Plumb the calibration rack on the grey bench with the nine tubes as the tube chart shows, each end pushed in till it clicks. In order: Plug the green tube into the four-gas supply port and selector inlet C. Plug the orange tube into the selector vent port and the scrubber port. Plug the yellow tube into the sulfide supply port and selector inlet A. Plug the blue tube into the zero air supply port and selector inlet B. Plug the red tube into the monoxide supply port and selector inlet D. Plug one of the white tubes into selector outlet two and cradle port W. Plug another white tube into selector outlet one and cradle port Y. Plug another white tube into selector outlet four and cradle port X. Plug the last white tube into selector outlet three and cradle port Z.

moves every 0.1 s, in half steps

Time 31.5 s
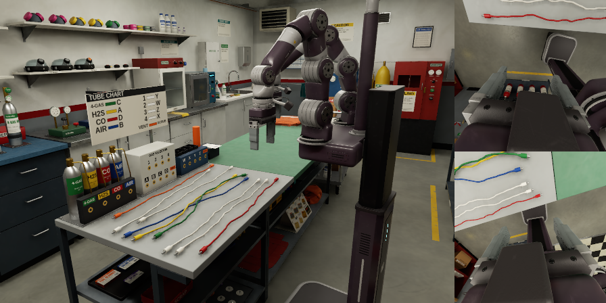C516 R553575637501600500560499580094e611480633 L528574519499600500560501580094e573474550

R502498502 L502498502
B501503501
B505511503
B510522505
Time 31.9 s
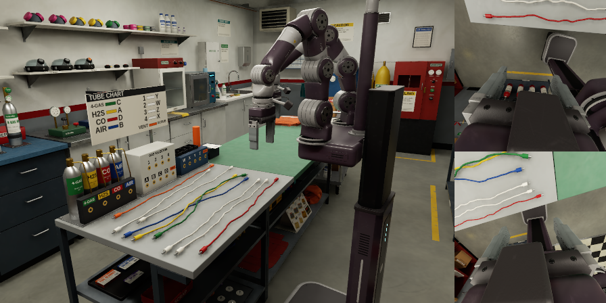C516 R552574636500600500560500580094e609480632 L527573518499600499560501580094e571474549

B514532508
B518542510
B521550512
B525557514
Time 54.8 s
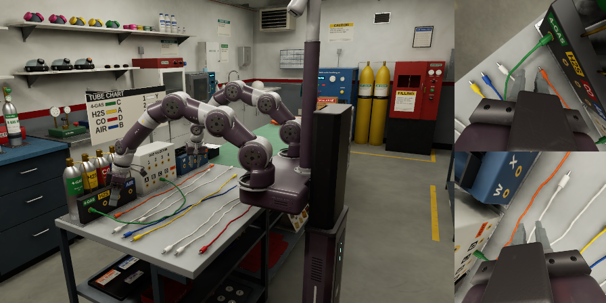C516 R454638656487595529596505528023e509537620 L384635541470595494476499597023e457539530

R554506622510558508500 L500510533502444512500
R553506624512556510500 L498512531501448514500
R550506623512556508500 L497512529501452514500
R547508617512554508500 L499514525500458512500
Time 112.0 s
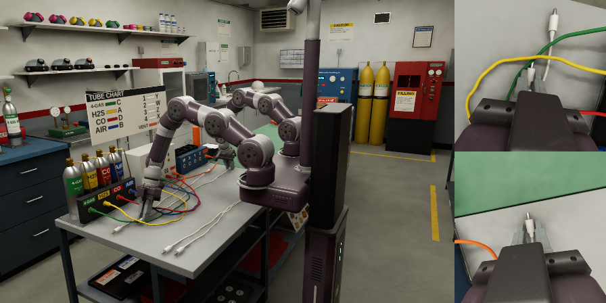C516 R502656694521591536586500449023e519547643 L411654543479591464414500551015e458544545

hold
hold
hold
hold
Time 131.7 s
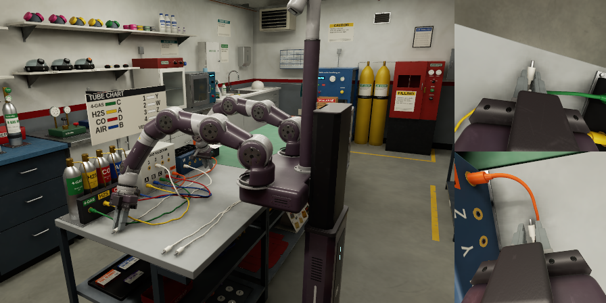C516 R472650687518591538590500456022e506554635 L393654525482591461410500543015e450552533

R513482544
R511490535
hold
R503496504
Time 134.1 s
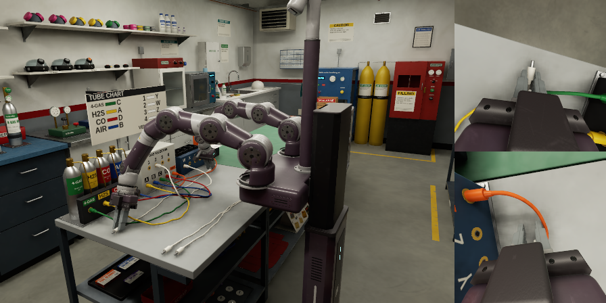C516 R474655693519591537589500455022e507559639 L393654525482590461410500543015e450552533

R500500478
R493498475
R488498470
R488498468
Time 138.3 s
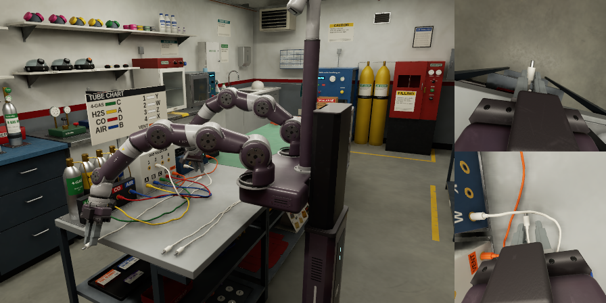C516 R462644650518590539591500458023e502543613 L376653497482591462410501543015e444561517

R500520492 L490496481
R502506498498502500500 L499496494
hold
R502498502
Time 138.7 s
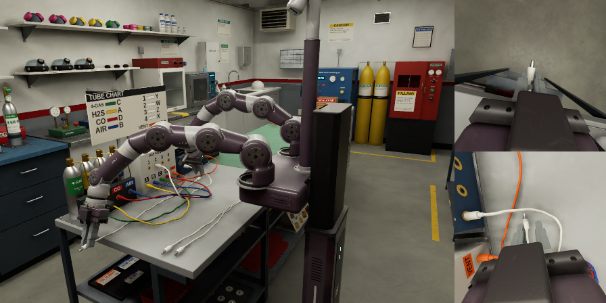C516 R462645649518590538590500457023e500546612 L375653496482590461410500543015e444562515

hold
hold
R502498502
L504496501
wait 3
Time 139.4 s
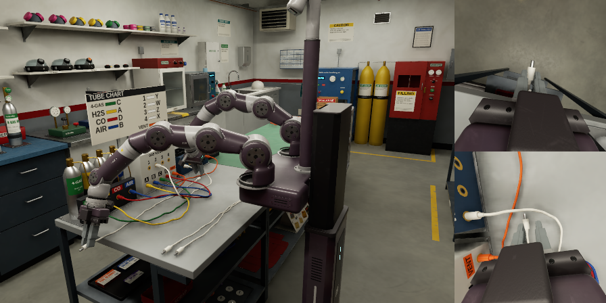C516 R461645649518590538590500457023e500546613 L376653496482590461410500543015e444562515

R495510507500504500500
R488524512500506500500
R488534512500506500500
R493536507500504502500
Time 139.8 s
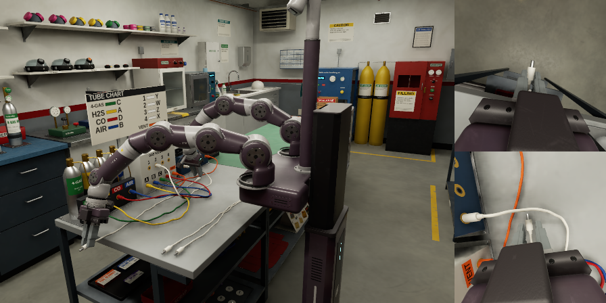C516 R459650651520590538589499454023e498552614 L376653496482590461410500543015e444562515

R498530502
R502522502
R502512502
R504508501
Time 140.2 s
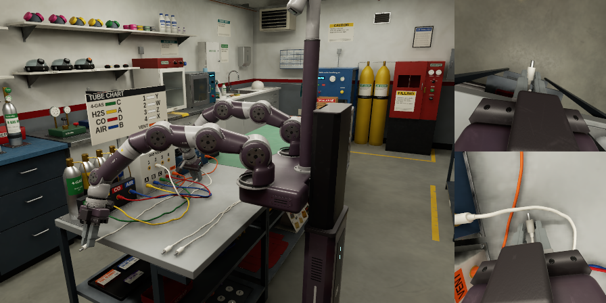C516 R459655651520590538588500453023e497556614 L376653496482590461410500543015e444562515

hold
hold
hold
R502498500498500500477
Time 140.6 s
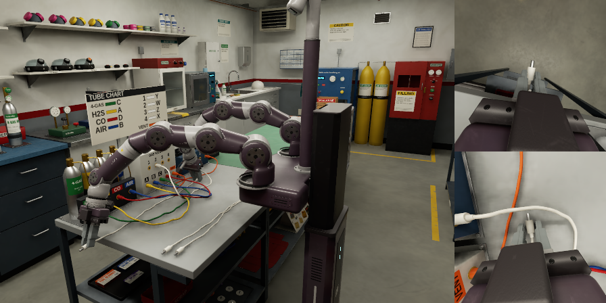C516 R459656651520590538588500453023e497556614 L376653496482590461410500543015e444562515

hold
R502498502500500500500
hold
hold
hold
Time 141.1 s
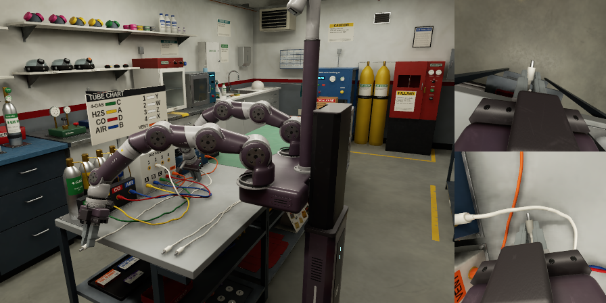C516 R459655651520591537588500453014e497556615 L376653496482590461410500543015e444562515

R498484490 L505482503502500500500
R495468483498498502500 L508464509502502500500
R494454479498492500500 L513438516502508500500
R496448480498486500500 L519418523502514500500
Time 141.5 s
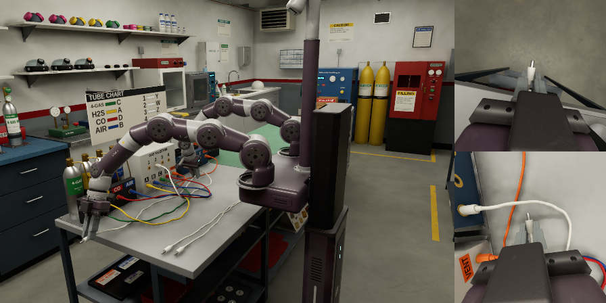C516 R457649648518591538590500457014e498552613 L377644498480591463412500547015e445555516

R500442488498478500500 L523404534502520500500
R504444497498470498500 L527406546500524498500
R508458511496466499500 L535422567501532496500
R513474524496464499500 L543442587501538496500
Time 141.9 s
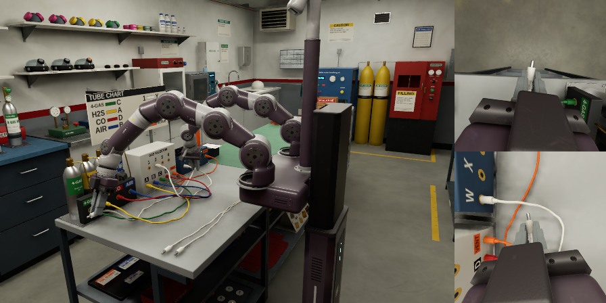C516 R457639648511592539597500475014e502541611 L382628507475591467421500561015e454537519

R516484530496464499500 L549462607503542495500
R516490531496466499500 L555478618503544493500
R517494535496464499500 L556484622504546491500
R520494539493462497500 L558486623504548491500
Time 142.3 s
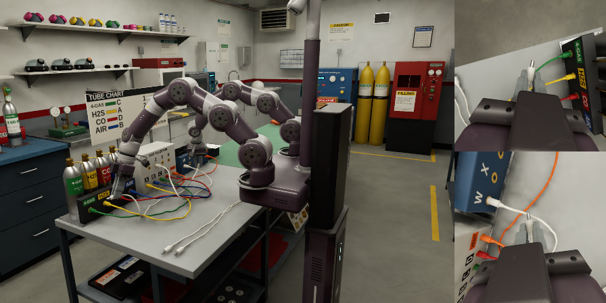C516 R460637655500593537600498505014e507536615 L393622533469593479447502585015e463527528

R520494541493460497500 L558488621504546491500
R522496543494458499500 L558488623505546493500
R522498543496458499500 L558488621505546493500
R522498543496458499500 L560486621505548493500
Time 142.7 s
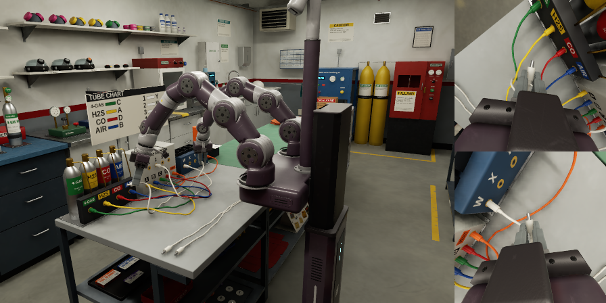C516 R464637664491595531594497535014e512533622 L405620559468594491478502598015e471522537

R520498541494458499500 L558488621505548493500
R520498541494458499500 L558488623505548493500
R516498540496460499500 L558488623505548493500
R512502539498464500500 L553488618505546493500
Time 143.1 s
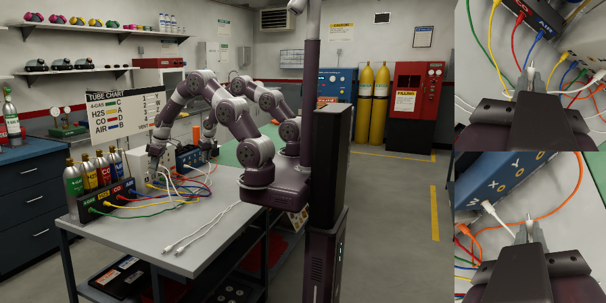C516 R468637673484596523580499560014e517532630 L417618584471596503513500599015e477522546

R505502536500468502500 L539496607506542497500
R500504531503472504500 L519504588506536501500
R494506532503472506500 L503508569507530505500
R488510535505472507500 L491510551506524509500
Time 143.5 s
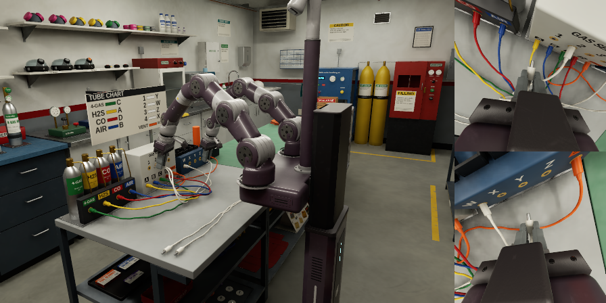C516 R467639680476595520565500576014e519534635 L420619602472595513536498593015e478525553

R481516536508474509500 L480516545506520511500
R473518538508476511500 L471518542509520513500
R470516534508480511500 L470518536509518513500
R472514526508486511500 L475516527507514513500
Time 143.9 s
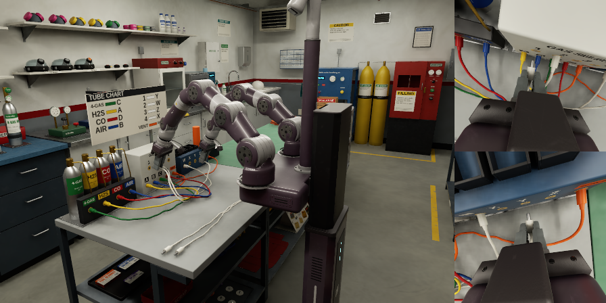C516 R461643688467592520553500585014e518541641 L415623610466592521548498588015e476531557

R484506511505492507500 L486508513503508507500
R496500503 L494500503
hold
hold
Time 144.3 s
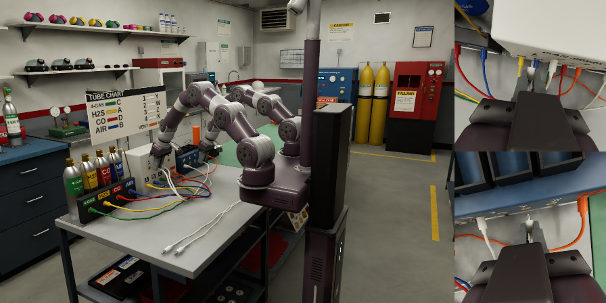C516 R460644689464591521551500586014e518543642 L413623611465591523550498586015e475532557

hold
hold
R499498496 L500500498
L499500496
hold
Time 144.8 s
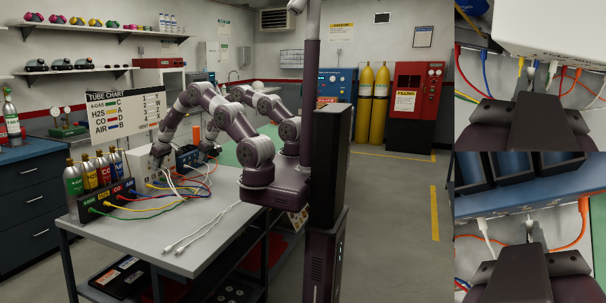C516 R460644689464591521551500586014e518544642 L413624611465591523550498586015e475533557

R501496496
hold
R502498498
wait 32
R500498498
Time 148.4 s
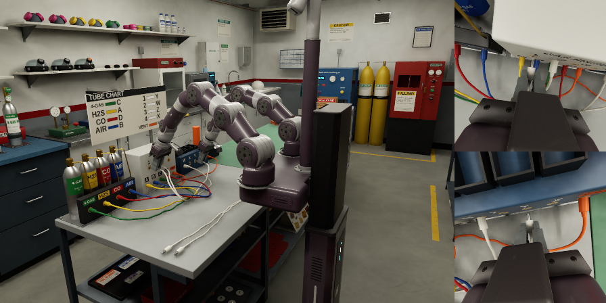C516 R460644689464591521551500586014e518543642 L413624611465591523550498586015e475533557

R496498501 L498502500
R493498503 L494504503
R491498504 L493502503
R493498503 L493498503
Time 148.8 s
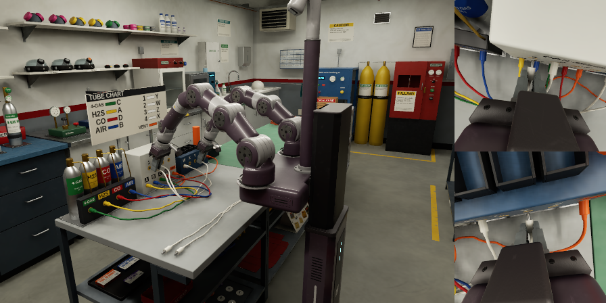C516 R458644690465591521551500586014e517545642 L412624612465591523550498586015e474534558

R494498503 L494496501
R494496503 L494498501
R492496502 L493498503
R489498504 L491498506
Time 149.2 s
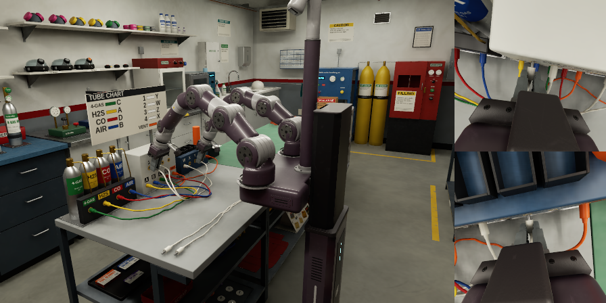C516 R457644691465591521551500586014e516546642 L410624613465591522550498586015e473536558

R487498507 L487498507
R485498507 L485498507
R485498507 L485498509
R483498507 L485496509503500504500
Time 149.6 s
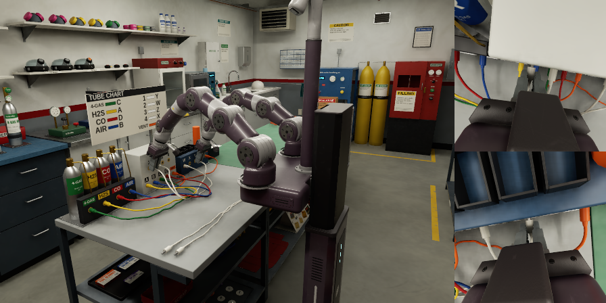C516 R456644691465592520551500586014e515548643 L409624613466591522550498586015e472538559

R481498510 L481496510
R480498510503498504500 L480496512
R478498512 L478496512
R481498510 L482496512
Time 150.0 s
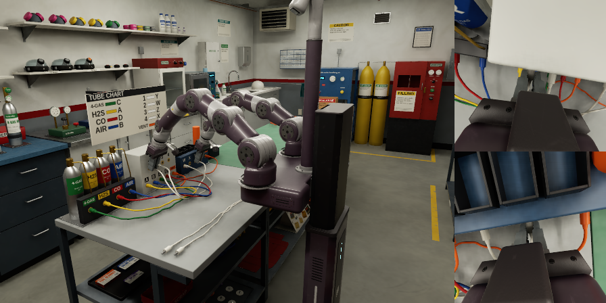C516 R455644692466592520551500586014e515550643 L408624614466591522550498586015e471539560

L482496512
hold
R485498507 L487496509
R489498504 L491496506
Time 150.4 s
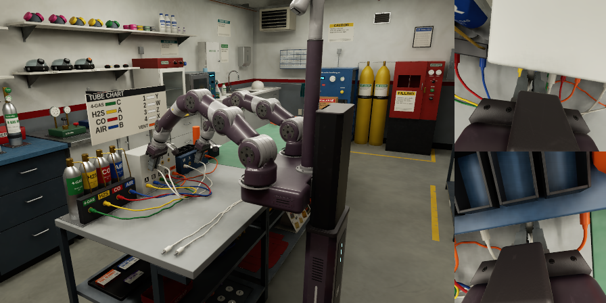C516 R455644692466592520550500586014e515550643 L408624614466591522550498586015e471540560

R494498501 L494496503
R498498498 L500496500
hold
R498498498
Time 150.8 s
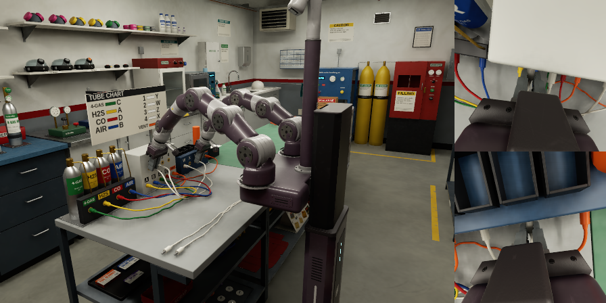C516 R455644692465591521551500586014e515548643 L408624614465591523550498586015e472538559

hold
hold
R502498498500500500500 L502498498500500500500
hold
hold
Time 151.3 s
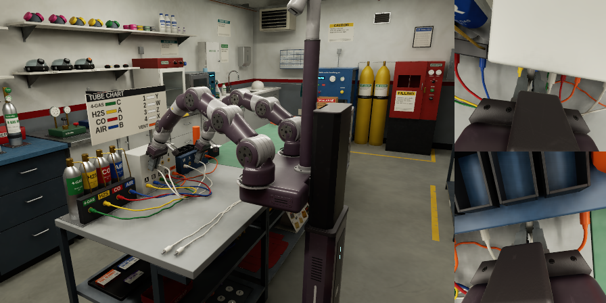C516 R455644692465591521551500586014e515548643 L408624614465591523550498586015e472537559

hold
R502498498500500500510 L502498498500500500510
R502498498500500500509 L502498498500500500509
hold
